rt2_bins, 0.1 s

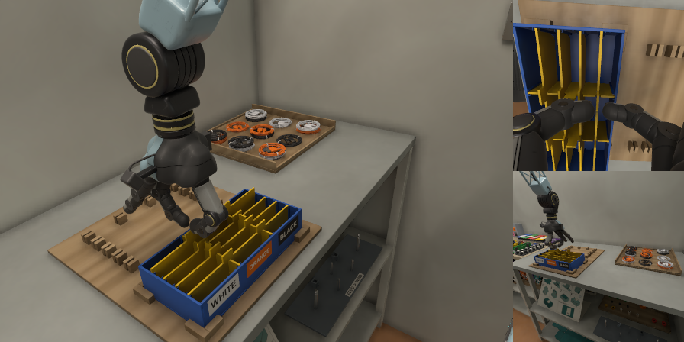R 618 203 958, 0 2 -100, 99 11 1, 9, tips 0 -17 158, 30 124 158, 0 15 160, -30 123 158. Base. Camera 180 476 1339, 62 -62 -49, -73 -68 -5

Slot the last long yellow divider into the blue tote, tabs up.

0 132 121 129 129 124 128 239 128 128 128 128 128 128 128 128 128 128 128 128 128 128 128
